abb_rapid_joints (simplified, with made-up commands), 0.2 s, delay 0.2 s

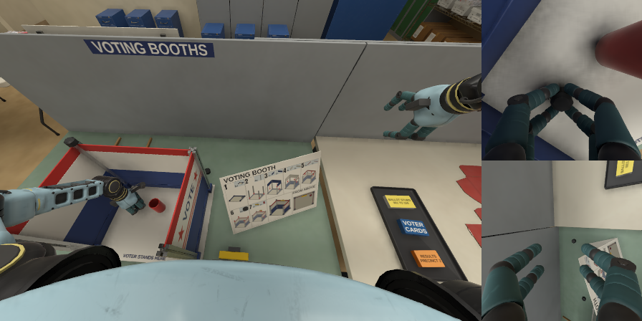R joints 108 89 -92 119 -102 78 32, 487 -396 479, 52 -7 -85, -85 0 -52, 56, tips 19 -37 131, 19 36 131, -19 36 131, -19 -36 131. L joints 46 71 -100 74 91 -37 48, 334 502 36, 0 -1 -100, -71 -70 1, 6, tips 19 11 130, 19 -11 130, -19 -12 130, -19 12 130. Torso joints 814. Base. Camera 124 5 782, 55 4 -83, 7 -100 0
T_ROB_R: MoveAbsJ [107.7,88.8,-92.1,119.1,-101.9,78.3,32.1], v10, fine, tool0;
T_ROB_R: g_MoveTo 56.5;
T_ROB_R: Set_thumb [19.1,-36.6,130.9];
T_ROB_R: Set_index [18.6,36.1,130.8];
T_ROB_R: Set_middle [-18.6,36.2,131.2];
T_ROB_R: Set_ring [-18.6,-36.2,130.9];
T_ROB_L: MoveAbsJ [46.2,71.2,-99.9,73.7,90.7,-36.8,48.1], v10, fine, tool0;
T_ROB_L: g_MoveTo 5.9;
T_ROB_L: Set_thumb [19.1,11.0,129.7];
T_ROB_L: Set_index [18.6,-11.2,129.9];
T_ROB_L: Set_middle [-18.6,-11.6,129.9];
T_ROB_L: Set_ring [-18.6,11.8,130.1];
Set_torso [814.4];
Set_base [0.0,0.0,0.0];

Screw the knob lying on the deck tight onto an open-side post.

T_ROB_R: g_MoveTo 56.9;
T_ROB_R: Set_thumb [19.1,-37.1,130.9];
T_ROB_R: Set_index [18.6,36.5,130.7];
T_ROB_R: Set_middle [-18.6,36.6,131.2];
T_ROB_R: Set_ring [-18.6,-37.0,130.9];
T_ROB_L: MoveAbsJ [53.6,87.2,-95.3,96.5,81.7,-48.6,55.1], v500, fine, tool0;
T_ROB_L: g_MoveTo 0.0;
T_ROB_L: Set_thumb [18.6,1.4,125.8];
T_ROB_L: Set_index [18.6,4.0,123.1];
T_ROB_L: Set_middle [-18.6,4.6,122.2];
T_ROB_L: Set_ring [-18.6,-4.0,122.8];
Set_base [0.1,0.1,0.0];
